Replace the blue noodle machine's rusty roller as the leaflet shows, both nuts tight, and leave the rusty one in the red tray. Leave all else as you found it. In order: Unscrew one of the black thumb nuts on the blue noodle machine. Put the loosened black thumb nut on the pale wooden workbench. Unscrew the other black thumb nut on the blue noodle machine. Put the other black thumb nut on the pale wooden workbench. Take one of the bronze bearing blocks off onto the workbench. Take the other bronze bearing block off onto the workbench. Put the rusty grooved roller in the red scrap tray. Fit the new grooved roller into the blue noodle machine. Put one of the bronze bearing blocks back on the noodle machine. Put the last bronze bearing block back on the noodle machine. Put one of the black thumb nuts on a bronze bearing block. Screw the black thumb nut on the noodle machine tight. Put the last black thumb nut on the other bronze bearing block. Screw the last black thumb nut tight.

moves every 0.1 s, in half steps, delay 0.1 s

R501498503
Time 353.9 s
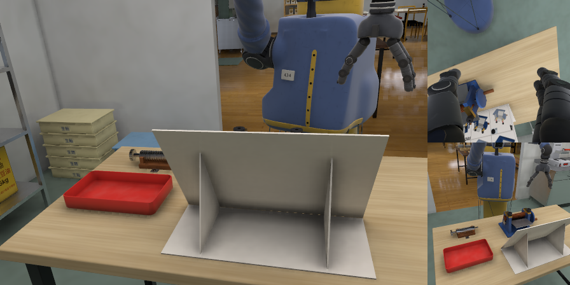C522 R608561496500600501579500439152t500408677i515590678m485590678e522460566

R501488503e505488510
R501472503498500499500e516468530
R503454503e522460538
R501440503
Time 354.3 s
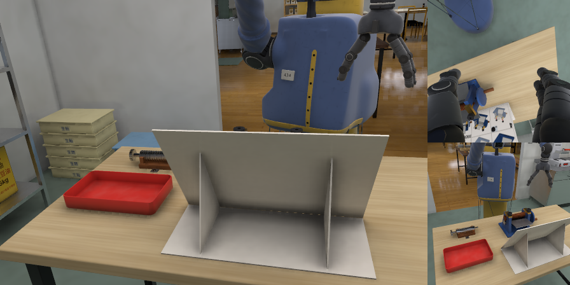C522 R609557496500600500579500439152t500408677i515590678m485590678e524456569

R499444502
R500458500
R502476501
R502488501
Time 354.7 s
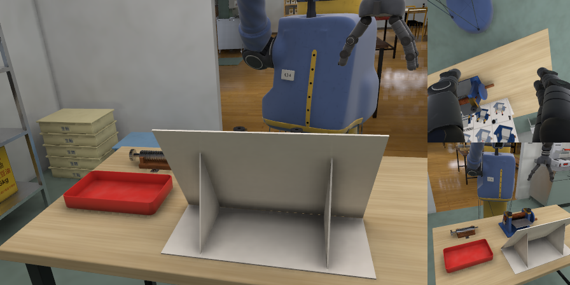C522 R608547496501600500579499439152t500408677i515590678m485590678e527450575

R501496503
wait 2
R502498501
hold
R504496501
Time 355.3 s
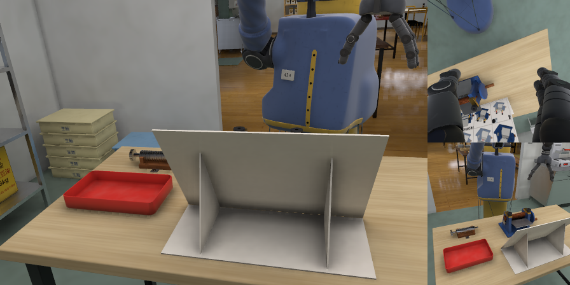C522 R608546496500600500579500439152t500408677i515590678m485590678e528450576

hold
hold
hold
B500500506
B500500521
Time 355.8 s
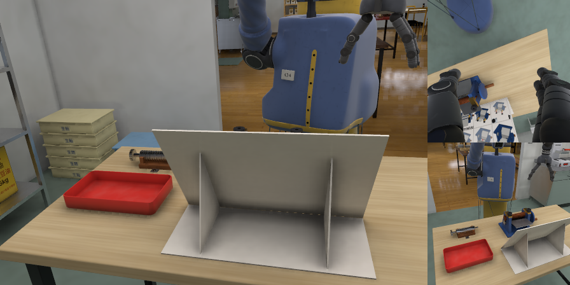C522 R609546496500600500579500439152t500408677i515590678m485590678e528450576

B500500538
B500500549
B500500553
R501498503 B500500548
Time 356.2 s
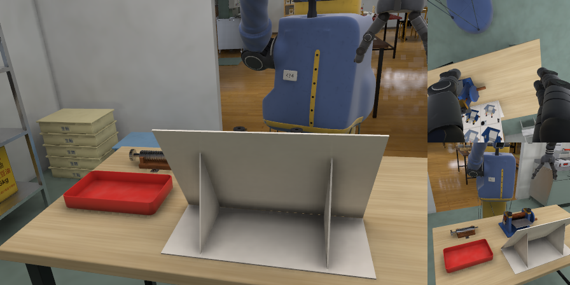C522 R624546497501600500585500447152t500408677i515590678m485590678e535450568

B500500536
B500500518
hold
hold
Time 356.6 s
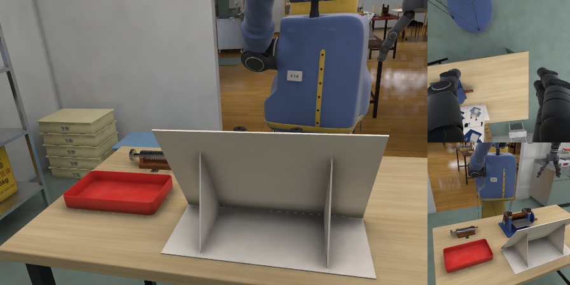C522 R639546500500600500590500457152t500408677i515590678m485590678e544450561

hold
hold
R484498499500494500500t500503500i500497500m500497500
R462496494499486502500t500512500i500489500m500489500
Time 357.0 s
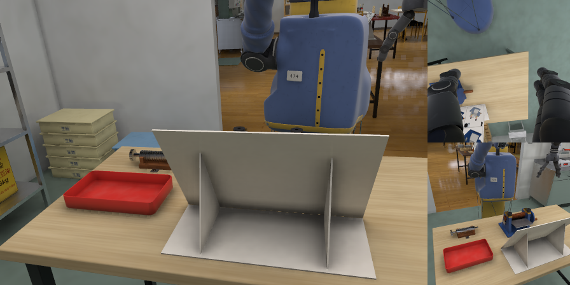C522 R639546500500600500590500457152t500408677i515590678m485590678e543450561

R438494491500478500500i500488500m500488500
R422494488500472500500t500510499i500490499m500490499
R400492484500466500500t500507499i500490499m500490499e436484530
R390492483499460502500t500507500i500489500m500489500e436480539
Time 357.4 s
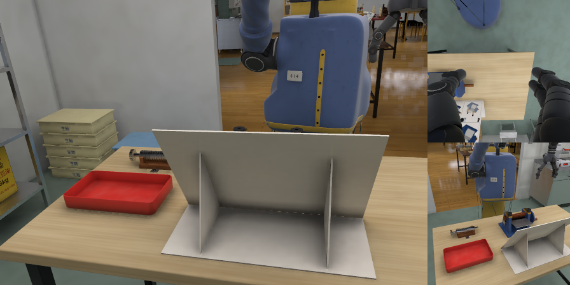C522 R626545498500600500596500471134t500421677i515577678m485577678e534448564

R388490482499458502500t500506500i500488500m500488500e436482537
R387492480499460502500t500507500i500488500m500488500e440484538
R385492479499460502500t500507500i500488500m500488500e446486540
R386492481499458502500t500508500i500488500m500488500e452488540
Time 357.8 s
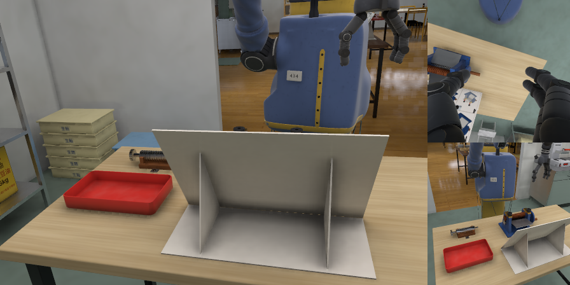C522 R601544493500600500600500502111t500429677i515563678m485563678e519444573

R389492480499460502500t500508500i500488500m500488500e458486539
R389492480499460502500t500509500i500488500m500488500e465486537
R387490480499458502500t500509500i500488500m500488500e468488536
R387492480499460502500t500510500i500488500m500488500e473490533
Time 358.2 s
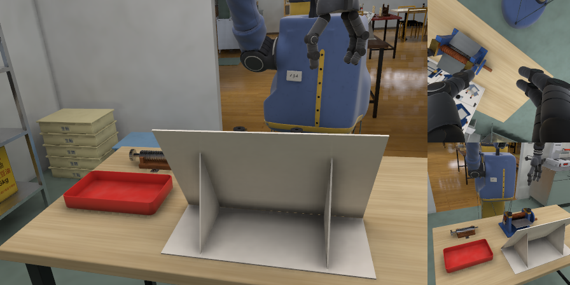C522 R575543489501600500594499534087t500439677i515548678m485548678e508441582

R391492479499460502500t500509500i500488500m500488500
R395492480499462504500t500511500i500495500m500495500
R407492482499466504500t500512500i500495500m500495500e474506509
R424492487499472502500t500512500i500496500m500496500e469512499
